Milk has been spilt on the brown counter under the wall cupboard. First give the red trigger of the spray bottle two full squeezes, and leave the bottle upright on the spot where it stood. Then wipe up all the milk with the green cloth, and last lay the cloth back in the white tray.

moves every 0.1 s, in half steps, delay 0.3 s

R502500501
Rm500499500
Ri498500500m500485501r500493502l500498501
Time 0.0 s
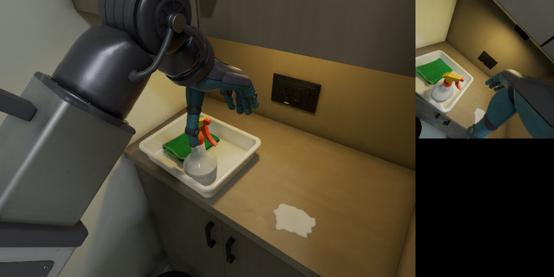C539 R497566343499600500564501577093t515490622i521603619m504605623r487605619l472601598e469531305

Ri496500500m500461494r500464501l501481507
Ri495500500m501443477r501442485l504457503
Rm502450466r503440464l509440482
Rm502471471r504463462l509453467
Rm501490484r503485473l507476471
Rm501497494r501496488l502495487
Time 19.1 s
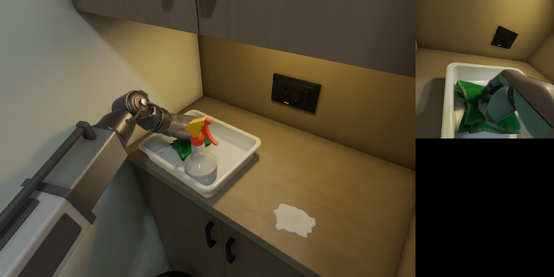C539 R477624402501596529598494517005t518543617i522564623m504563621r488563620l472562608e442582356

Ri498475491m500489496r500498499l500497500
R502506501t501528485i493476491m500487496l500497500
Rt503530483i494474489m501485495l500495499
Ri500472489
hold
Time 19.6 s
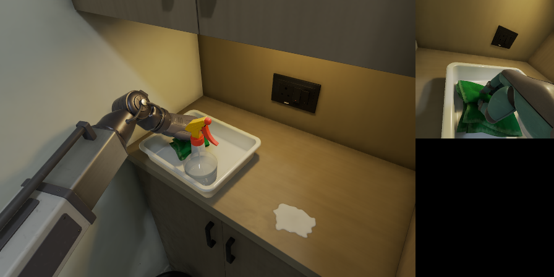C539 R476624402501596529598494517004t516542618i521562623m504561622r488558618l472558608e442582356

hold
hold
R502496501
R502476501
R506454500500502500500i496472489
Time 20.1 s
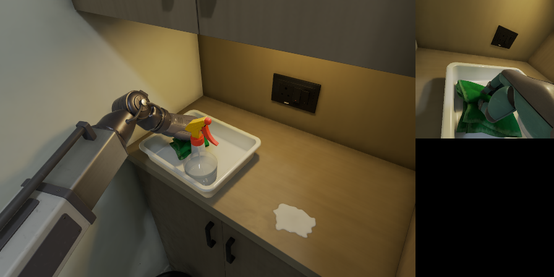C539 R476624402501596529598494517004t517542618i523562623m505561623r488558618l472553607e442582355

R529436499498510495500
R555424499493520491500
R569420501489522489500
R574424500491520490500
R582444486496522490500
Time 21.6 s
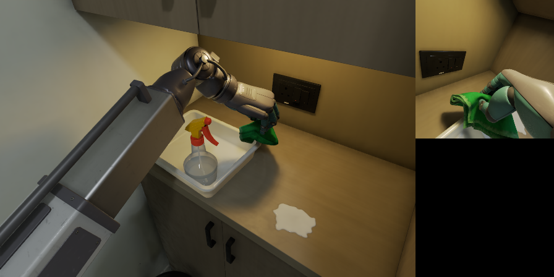C539 R527597382521594528596487474004t516543618i523562623m505562624r488557618l472553607e475562354

R489536402520524504500
R470542420515530500500
R461550443510534498500
R463560465503532497500
R469568481500526496500
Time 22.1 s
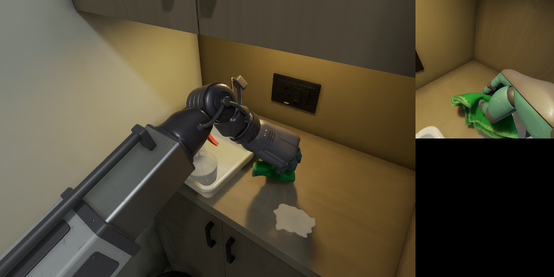C539 R531604357521588542589501454004t515542619i523561623m505562624r488557618l472553607e481567330

R483566495499514497500
R496554500
R500532500
hold
R502502501
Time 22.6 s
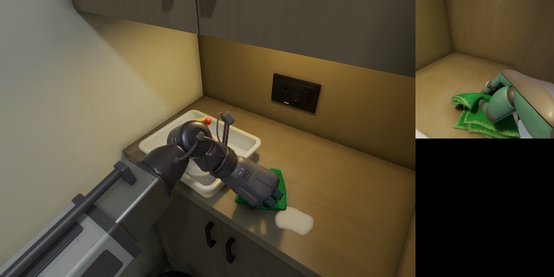C539 R524620350532586539577500436004t515543618i523561623m505562624r488557618l472553607e470582326

hold
hold
hold
R502504501
R502504501499502502500
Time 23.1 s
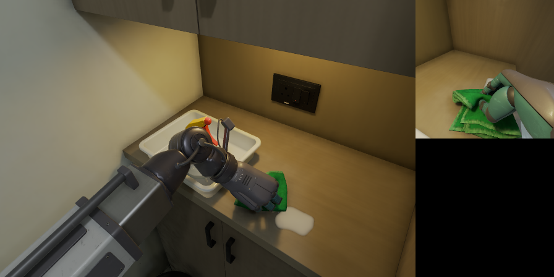C539 R524623350532586539577500436004t515543618i523561623m505562624r488557618l472553607e470585326

R502504501
hold
R500506500
R504506500500500500500
R520504493
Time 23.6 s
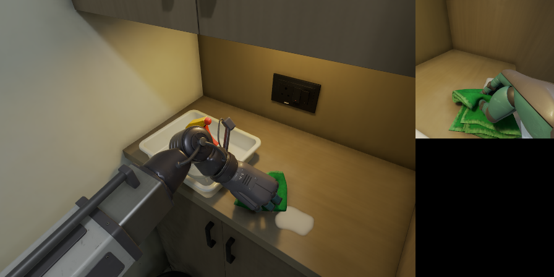C539 R524623350532587538577501436004t515543618i523561623m505562624r488557618l472553607e470585326

R538506486
R554506479r500501501
R565506475
R571506471
R572506472r500502501
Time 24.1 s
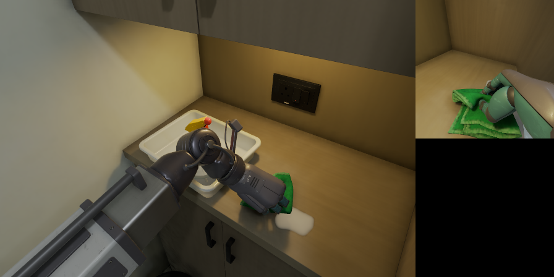C539 R529623348531587538577501436004t515543618i523561623m505562624r488555617l472553607e473585325

R572506472r500502501
R569506470
R556506460
R533506453
R495506465
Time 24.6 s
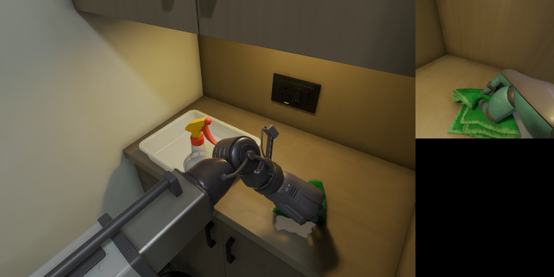C539 R546624341531587538577501436004t515543619i523561623m505562624r488554616l472553607e488585321

R461506484
R439506505
R433506520
R432508528
R433508531
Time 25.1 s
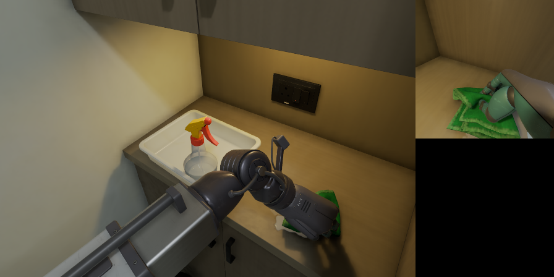C539 R546623333532587539577500436004t515543619i523561623m505562624r489557618l472553607e490585313

R431506530r500498499
R433506526
R445506503
R464506478r499499500
R500506463
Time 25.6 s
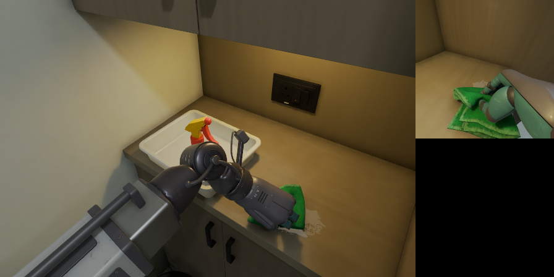C539 R528623340532587538577500436004t515543619i523561623m505562624r489560618l472553607e474585317

R535506458r499500500
R560506460r500501501
R569504466
R573506470
R572506474
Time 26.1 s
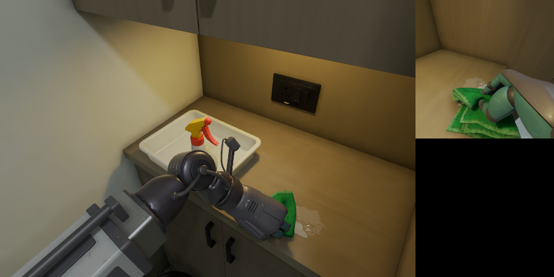C539 R526624333532587538577500436004t515542619i523561623m505562624r488555616l472553607e470586312

R572506478r499502501
R569506490
R548506516
R520508541
R481508544
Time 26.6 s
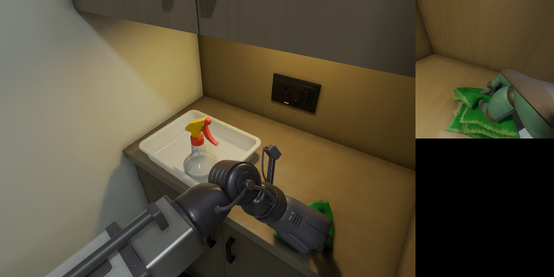C539 R544624326531587538577501436004t515542619i523561623m505562624r488554616l472553607e485585307

R451508538
R436508534r500499500
R431508534r500498500
R430508532
R433508531
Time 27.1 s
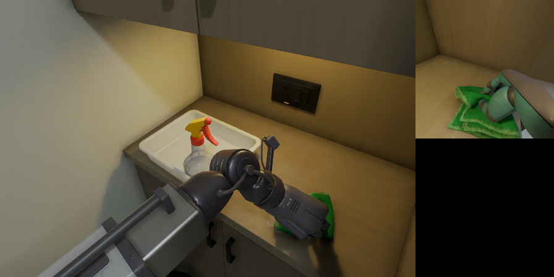C539 R542623334532587538577500436004t515543619i523561623m505562624r488559618l472553607e486585314

R438508528
R445508527
R466508518
hold
R498508504
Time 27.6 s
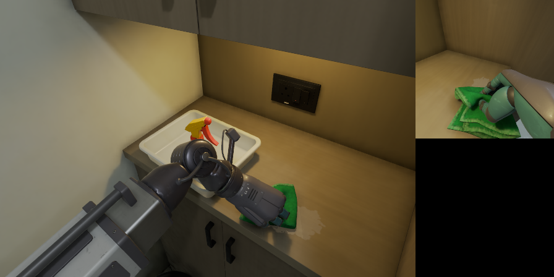C539 R524623341532587538577499436004t515543619i523561623m505562624r488561619l472553607e471585319

hold
hold
R501472503
R506442507499498502500
R525428528493492501500r500497499
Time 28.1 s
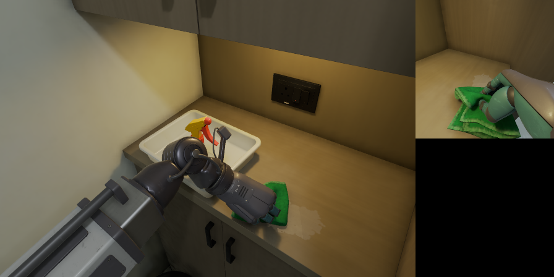C539 R521623343532587538577500436004t515543619i523561623m505562624r488561619l472553607e467585320

R546428550488484504500
R553432565483480504500
R547438574480478502500
R533448587476476496500
R516458598473476491500
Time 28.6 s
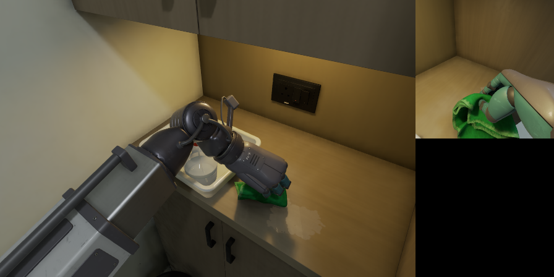C539 R527608350527590534582498443004t515542619i523561623m505562624r488557618l472553607e473573326

R485472602474478489500
R459482598477480488500
R438488587480480490500
R425494577486478492500r500499500
R414498566490478498500
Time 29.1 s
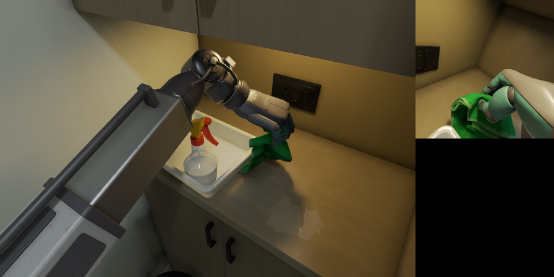C539 R530596374526595517591482463004t516543619i523561623m505562624r488557618l472553607e479562350

R410504560492478503500
R409512553495478507500r500498500
R408522548500478511500
R411528543503476514500
R415532536508472516500r500498499
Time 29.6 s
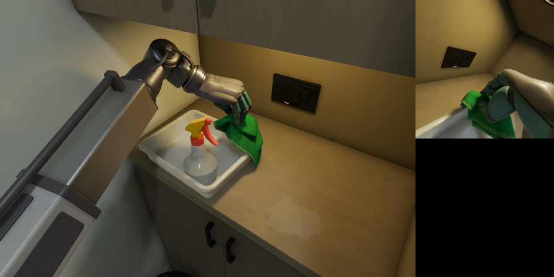C539 R508596393526596511596476484004t516542619i523561623m505562624r488556618l472553607e460562365

R425546519514470519500t504530482
R437560500518472518500
R457572489517478516500
R472578488514484512500
R488570493
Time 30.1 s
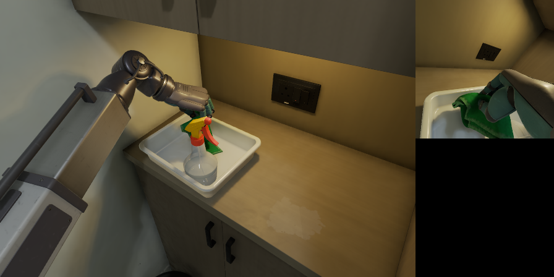C539 R484606402510597522599489507004t517542619i523561623m505561624r488554618l472553607e446566364

R497552497503498503500
R503528499
hold
R503504499
hold
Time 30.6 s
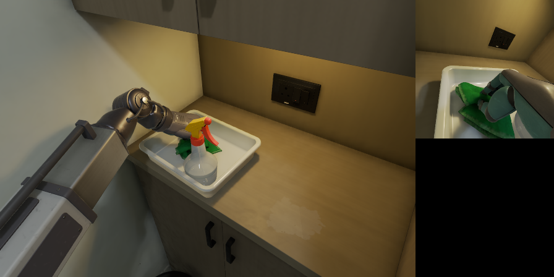C539 R478622400500595530599495516004t517542619i523561623m505560624r488554617l472553607e443580354

R502500501
hold
hold
hold
Rl501499500
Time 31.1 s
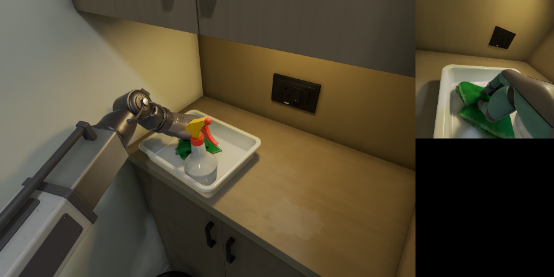C539 R478622400500595531599495516004t517542619i523561623m505560624r488554617l472553607e443581354

Rt501519491i498484495m499495497r500508503l498507501
Rt498485505i499513501m499517502r500523506l496528500
Rt498456505i499534499m499540500r500545503l497542494
Rt499447502i499540496m500537500r500545498l500534493
R504502500i499531494m500530496l502518494
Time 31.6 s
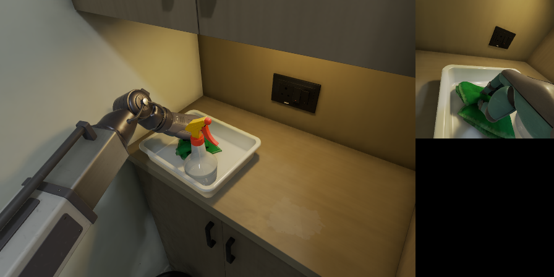C539 R478622400500595531599495516005t517542619i523562623m504562624r488558619l471557608e443581354

Rt500484496i499513496m501522494r500521493l503510495
Ri500503499m501516495r500506498
Rm500503499r500499501
Rm500493502r500494502
hold
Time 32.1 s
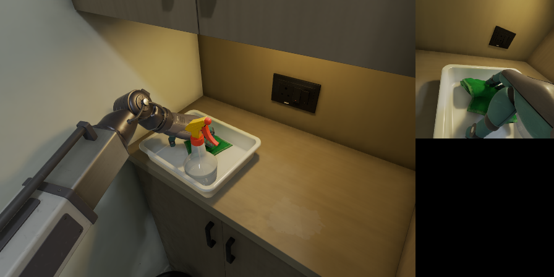C539 R478623400500595530599495516093t515490622i521604619m504611621r488611617l471599600e444581354

Rt500500501m500495502
hold
hold
hold
R503488499
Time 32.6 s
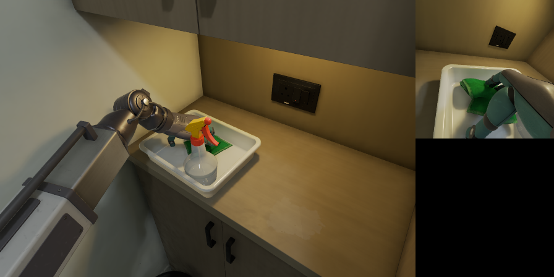C539 R478622400500595530599495516093t515490622i521604619m504606623r488605619l472601598e444581354

R503472499
R503450499
R500432500
R485426500498500499500
R463432500496500498500
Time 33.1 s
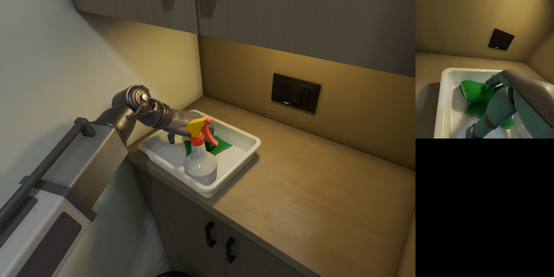C539 R478618400500595530599495516093t515490622i521604619m504606623r488605619l472601598e444579354

R443444491
R430454480498502499500
R432460465
R436460456
R447462445
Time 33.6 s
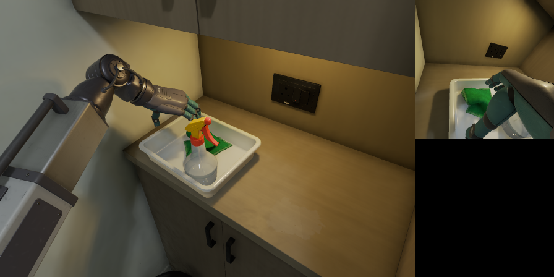C539 R469601399501596529599494515093t515490622i521604619m504606623r488605619l472601598e437564354

R459462437501498503500
R473468441503498503500
R484474450503498503500
R493486469
R499494487
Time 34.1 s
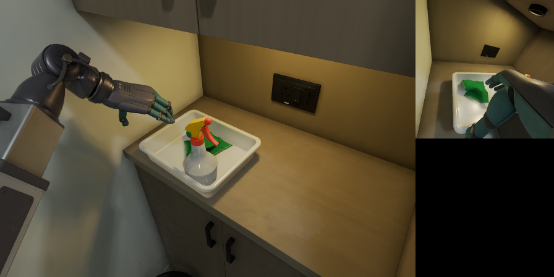C539 R454590385501596529599494515093t515490622i521604619m504606623r488605619l472601598e423556342

hold
hold
hold
hold
hold
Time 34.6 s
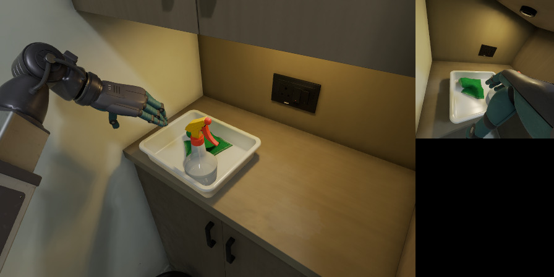C539 R452587380500595530599495516093t515490622i521604619m504606623r488605619l472601598e421553334

hold
hold
hold
hold
hold
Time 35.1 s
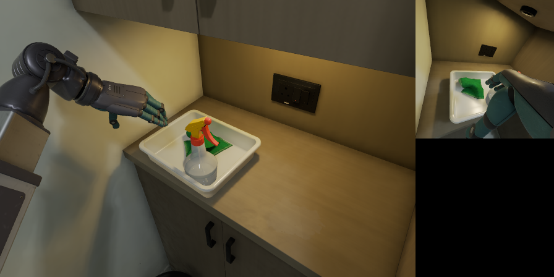C539 R452588380500595530599495516093t515490622i521604619m504606623r488605619l472601598e421553335

hold
hold
hold
hold
hold
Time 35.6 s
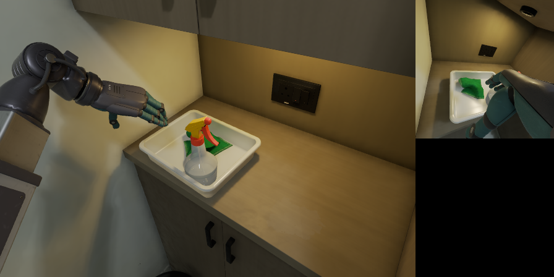C539 R452588380500595530599495516093t515490622i521604619m504606623r488605619l472601598e421553335

hold
hold
hold
hold
hold
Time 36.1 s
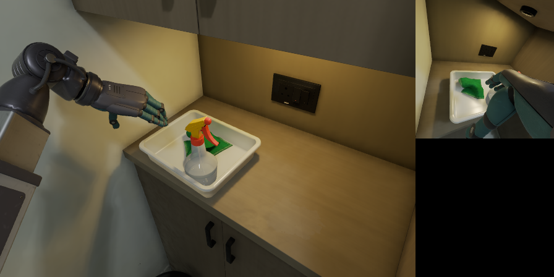C539 R452588380500595530599495516093t515490622i521604619m504606623r488605619l472601598e421553335

done
